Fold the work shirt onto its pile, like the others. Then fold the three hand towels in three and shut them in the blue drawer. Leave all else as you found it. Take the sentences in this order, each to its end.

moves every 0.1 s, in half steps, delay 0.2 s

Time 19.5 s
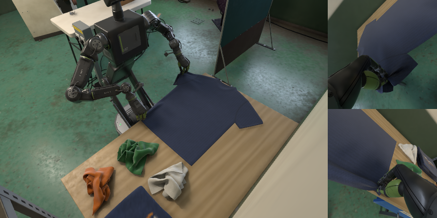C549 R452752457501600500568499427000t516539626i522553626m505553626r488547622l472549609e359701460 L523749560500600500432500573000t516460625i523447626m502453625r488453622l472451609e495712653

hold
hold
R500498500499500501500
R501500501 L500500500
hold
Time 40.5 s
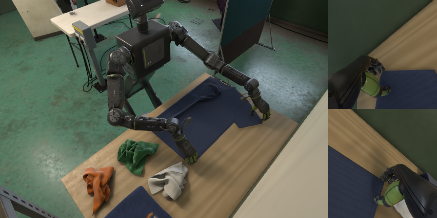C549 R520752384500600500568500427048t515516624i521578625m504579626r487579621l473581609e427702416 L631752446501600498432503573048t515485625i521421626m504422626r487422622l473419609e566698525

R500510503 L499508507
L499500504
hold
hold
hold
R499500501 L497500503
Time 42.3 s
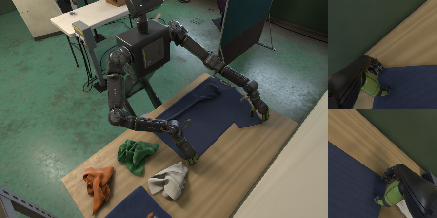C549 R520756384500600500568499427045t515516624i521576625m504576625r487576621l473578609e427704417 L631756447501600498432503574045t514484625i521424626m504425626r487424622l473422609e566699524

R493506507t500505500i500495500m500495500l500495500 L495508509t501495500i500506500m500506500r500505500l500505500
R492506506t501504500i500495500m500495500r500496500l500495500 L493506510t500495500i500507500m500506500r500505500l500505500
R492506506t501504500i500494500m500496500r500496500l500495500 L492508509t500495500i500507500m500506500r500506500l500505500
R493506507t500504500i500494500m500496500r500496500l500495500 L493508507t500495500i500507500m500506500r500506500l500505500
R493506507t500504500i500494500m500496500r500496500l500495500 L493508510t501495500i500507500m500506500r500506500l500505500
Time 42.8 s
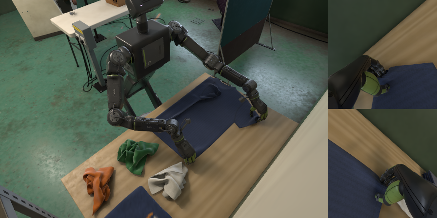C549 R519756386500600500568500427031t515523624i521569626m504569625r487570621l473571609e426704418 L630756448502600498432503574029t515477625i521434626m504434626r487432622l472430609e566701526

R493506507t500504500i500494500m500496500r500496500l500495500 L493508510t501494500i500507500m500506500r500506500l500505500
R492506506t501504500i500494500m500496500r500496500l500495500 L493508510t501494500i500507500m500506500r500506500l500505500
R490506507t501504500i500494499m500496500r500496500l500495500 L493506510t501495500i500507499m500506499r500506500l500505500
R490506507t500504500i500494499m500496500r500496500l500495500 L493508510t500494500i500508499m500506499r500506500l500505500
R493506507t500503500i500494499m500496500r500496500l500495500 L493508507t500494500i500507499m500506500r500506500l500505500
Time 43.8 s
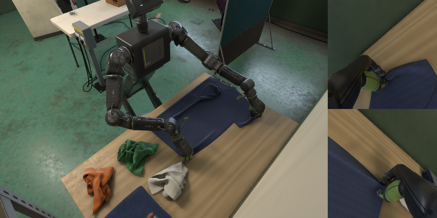C549 R517756388501600500568499427006t515535624i521554626m504557625r487557621l472555609e423704418 L628756451502600497432503574000t514465625i522449626m504450626r487450622l472445609e566705531

R494508503t500505500i500493498m500495500r500495500 Lt504470487i498518492m501509494
R494508503t500506500i500496499m500494500r500495500 Lt505463482i497522490m501512494
Rt500503499m500499499r500495500
Rt502516494i498489496m500495497
Rt503529488i497481492m501490495
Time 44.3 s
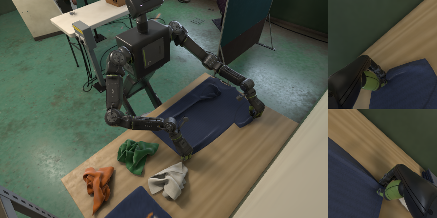C549 R517756389501600500568499427002t515535625i522553626m504553627r487550622l472549609e423704418 L627756451502600497432503573000t514463625i521450626m505451626r487453622l473451609e566705532

Rt505537482i497477489m501488494
hold
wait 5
R496502502 L497496506501500499500
R496498502499500499500 L496480507
R494490503497500497500 L495462506
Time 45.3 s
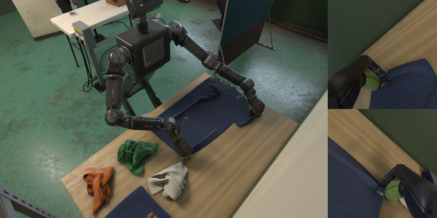C549 R517756389501600500568499427000t515537625i522551626m505553626r487547621l472549609e423704418 L627756451502600497432503573000t514463625i521450626m506451626r487453622l473451609e566705532

R493482504494502497500 L492446509499498499500
R495478506493502496500 L488438513496498496500
R495476506493500493500 L485438516493500493500
R493476507490500490500 L481440520491500492500
R490478510488500489500 L475440524490500490500
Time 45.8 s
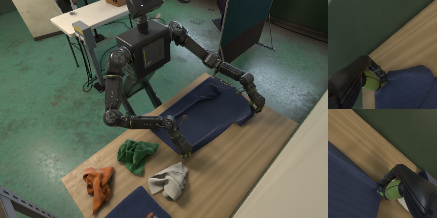C549 R516752389504600496568495427000t515537625i522552626m505552626r487547621l472549609e420704418 L626744453505600496432506573000t514463625i521450626m506451626r487453622l473451609e567706537

R489480512487500488500 L471444528488500489500
R488480510487500488500 L470448532487502488500
R488482513485500486500 L466452537485502486500
R486484515484500485500 L462456538485500486500
R485486516484500485500 L460460540484500485500
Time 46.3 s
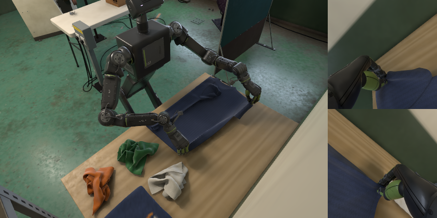C549 R514747391514598485566479428000t515537625i522552626m505552626r487547621l472549609e414705419 L620730460515598485434522572000t514463625i521450626m506451626r487453622l473451609e567710551

R484486515484500485500 L459464541484500485500
R484490515482500484500 L456472544484500485500
R484492518482500484500 L455478545484500485500
R482494519484500485500 L454482547484502485500
R484494518482500484500e472510518 L454482547484502485500
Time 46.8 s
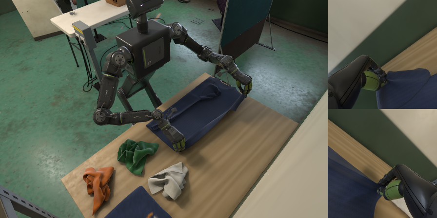C549 R511744395528591470562459433000t515537625i522552626m505552626r487547621l472549609e405708423 L610720471529591470438542566000t514462625i521450626m506451626r487453622l473451609e563715569

R484496518482500484500e472512521 L452486548484500485500
R484498518484500485500 L452492548484500485500
R482500516485500486500 L454498547485500486500
R484502518485500486500 L454504547487500488500
R484504518487500488500 L454510547487500488500
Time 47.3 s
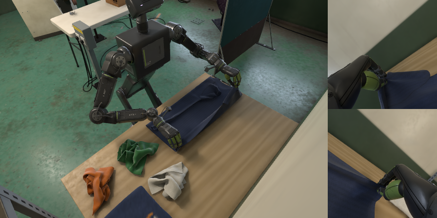C549 R507742399540581457555441441000t515537625i522552626m505553626r487547621l472549609e397711429 L598717484541580457445560559000t514462625i521450626m506450627r487453622l473451609e551719588

R484506518488500489500 L454516547487500488500
R482506516488500489500 L454518547488500489500
R484508515487500488500 L455520545488500489500
R486508515488500489500 L459524544490500490500
R486508515490500490500 L462528541491500492500
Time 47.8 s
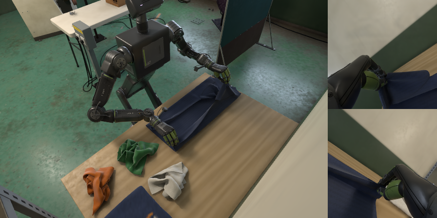C549 R503744403549570448548429449000t515537625i522552626m505553626r487547621l472549609e392715436 L586720496549570448452572551000t514462625i521450626m506450627r487453622l473451609e528724602

R488510513491502492500 L463536539491500492500
R488514513493502493500 L465542538493500493500
R489514512493500493500 L469546534493500493500
R490512510493500493500 L471550531493500493500
R492512509 L475552526
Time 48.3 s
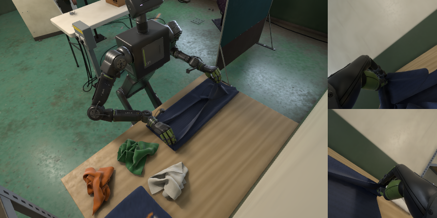C549 R499747407553561442541421455000t515537624i522552626m505553626r487547621l472549609e389718442 L576729507554561443458579545000t514462625i521450626m506450627r487453622l473451609e499724608

R493510507 L480552522
R496508504 L485552519
R497508506 L488550516
R499506504 L490542510
R499504501 L493532507
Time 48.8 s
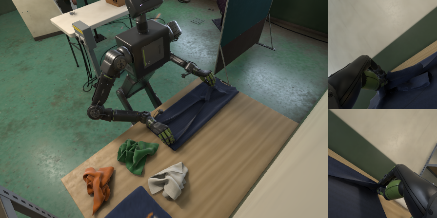C549 R497749409555558440539419457000t515537624i522552626m505553626r487547621l472549609e388719444 L570743514556558441460581543000t514462625i521450626m506450627r487453622l473451609e481723603

R500502500 L499518504
hold
hold
hold
hold
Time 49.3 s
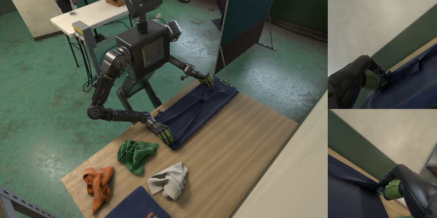C549 R497750410555559440540419457000t515537624i522552626m505553626r487547621l472549609e387719445 L568749515556558441460581543000t514462625i521450626m506450627r487453622l473451609e477723601

hold
R503500497 L503500497
L506500497
hold
hold
L500500500
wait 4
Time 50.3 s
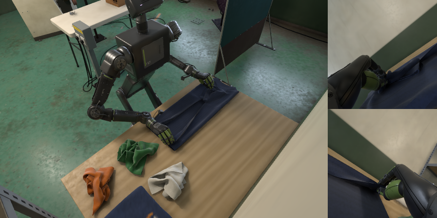C549 R497750409555559440540419457000t515537624i522552626m505553626r487547621l472549609e388719445 L569749515556559441460581543000t514462625i521450626m506450627r487453622l473451609e478723601

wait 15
R500500503500498500500t504533484i497479490m500490495r500501500l500501500 L499498501500502500500t505467484i498520491m499510494r500498500l499498500
R497500506t502517493i499493497m499501498r499509501l497509501 L495498506t503483493i499506497m499498498r499489501l498492501
R496498507t500493499i499512500m499511499r499519502l499521501 L493498507t502506499i500486501m499486499r499480501l498479501
R495498506t500481500i499519500m500515499r499527501l501521500 L493498507499500501500t502518500i500477500m501477500r500480500l500478500
R495498506501500501500t500478501i499521499m500520500r500519500l502516499 L495498509t502522500i500476499m500479500r501481500
R495498506t500485501m500513501r501510498l501508499 L495496509501500501500t500516500i500485498r501489499l501492499
R495498506501500501500t500495500i500505499l501506499 L493496507t500505500i500495499l501494499
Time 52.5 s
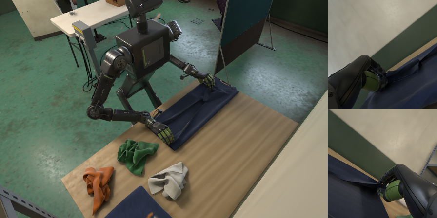C549 R496750411555559441540419457014t515533624i521561626m504562625r486565623l471567610e387719445 L567749516555558440460581543013t515466624i521440627m504438626r486436623l471434610e477722602

R495496509501500501500m500501500 L495498506503500503500
R495496509501500501500t500501500 L495498506
R493498507501500501500 L493496507
R493496507503500503500 L493496507501500501500
R493496507 L495496506
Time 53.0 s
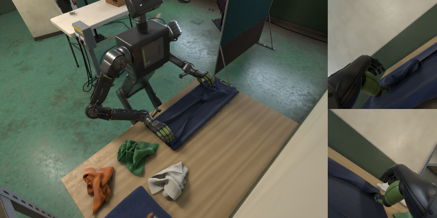C549 R494750413555560442541420456041t515519624i521574625m504575625r487575621l473577609e385718445 L565748518554560441459580544041t516481624i521425625m504425625r487425622l472423609e476719604

R493498507501500501500 L495496506501502501500
R495498509501500501500e494492495 L496496507501500501500
R497496506 L499498504501500501500
hold
R501500499
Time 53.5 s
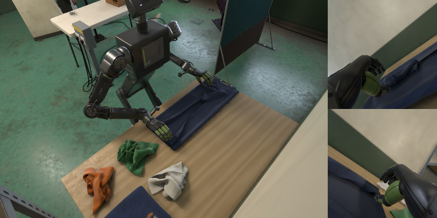C549 R492749415554562443542422454040t515519624i521574625m504575625r487575621l473577609e383716445 L563747521553562442458579545041t516481624i521425625m504425625r487425622l472423609e474717607

hold
hold
hold
R493498507503500503500 L495498506503500503500
R484496518506500505500 L486494515506500505500
R475492526509500508500 L478490523509500508500
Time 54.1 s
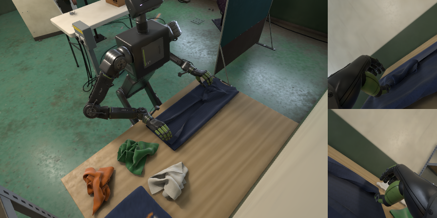C549 R492749415554562443542422454040t515519624i521574625m504575625r487575621l473577609e383716445 L563747521553562442458578546041t516481624i521425625m504425625r487425622l472423609e474717607

R473488529512500511500 L475484526512500511500
R477480528515500514500 L478478523515498514500
R485470522516500515500 L484470518516498515500
R492456517515500516500 L488464513516500515500
R496446513515500516500 L492462509513502515500
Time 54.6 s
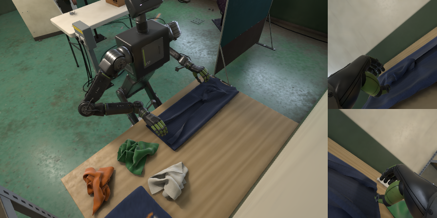C549 R485746423547573450549431446040t515519624i521574625m504575625r487575621l473577609e377711444 L557743527547573450450569553041t516481624i521425625m504425625r487425622l472423609e473707616

R499452510513500512500 L497476506507500510500
R503464506509500508500
R501480501
R501492499501500501500
hold
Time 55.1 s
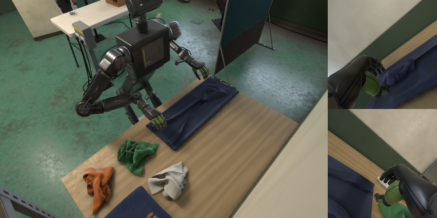C549 R484735426539582458556443440040t515519624i521574625m504575625r487575621l473577609e377706439 L555738530540580456445560558041t516481624i521425625m504425625r487425622l472423609e480697625

hold
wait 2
R518494501500498497500t500488500i500512500m500512500r500512500l500511500e514508494 L512496484500502500500t499512500i500488501m500488500r500488500l500488500
R537488502498498496500t500484500i500516500m500516500r500515500l500513500 L522492468t499516500i500485501m500484500r500486500l500485499
R557482501498498493500r500514500 L534490452497502500500t500514500i500487500r500486500e569544493
R568478503497496492500 L540486439493502499500e581554483
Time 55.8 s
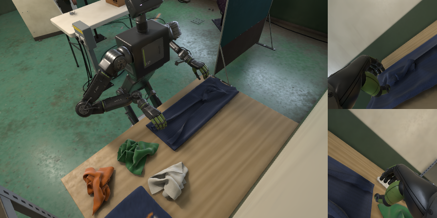C549 R485734426539582459556443440044t515517625i521577625m504577625r487577621l473580609e378706438 L556737529541580455446560558045t515483625i521423625m504423626r487423622l472420609e482699625

R575478507497496489500l500501500 L543484428493504499500e590560471
R578482507495496487500l500502499 L541484424494504497500e588562459
R577488509495496487500 L537484422493504496500
R571494509494496489500 L533486421490504496500
R570496510494496489500 L525484417487504496500
